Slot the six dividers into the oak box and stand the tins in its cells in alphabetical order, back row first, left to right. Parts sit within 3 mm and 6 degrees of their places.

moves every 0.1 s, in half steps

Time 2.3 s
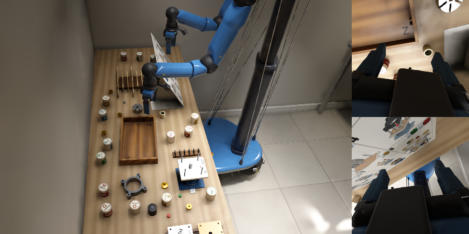C545 R498748642500600500527500596094e571713664 L474764526500600500527500596094e547714558

L500500500500500500460
L489498510500500500460
L473496523500500500460
L456496539
L444496550500500500460
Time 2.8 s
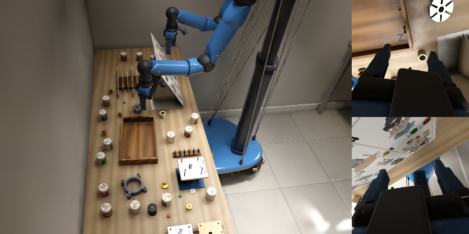C545 R498748641500600500527500596094e571713664 L467763533500600500527500596068e543713558

L447494547500500500460
L457496537500500500461
L474496522
hold
R503498499
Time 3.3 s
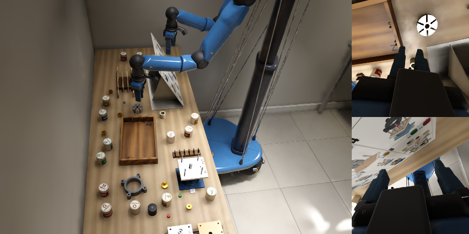C545 R498748642500600500527500596094e571713664 L459763540501600500526500596022e536709560

L503500499
L500500500
hold
B500501499
B501504491
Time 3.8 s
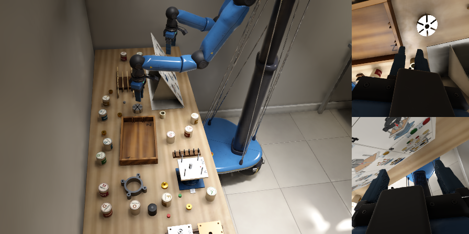C545 R498748642500600500527500596094e571713664 L458763540500600500527500596022e536709560

B502509477
B503514463
B503519451
L498502499 B504523441
B506526434
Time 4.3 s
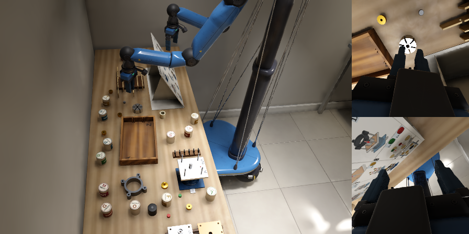C545 R500748653500600500544500590094e575713662 L442763560500600500544500590022e523709564

B506527431
B506527431
B505526435
B505523442
B504519452
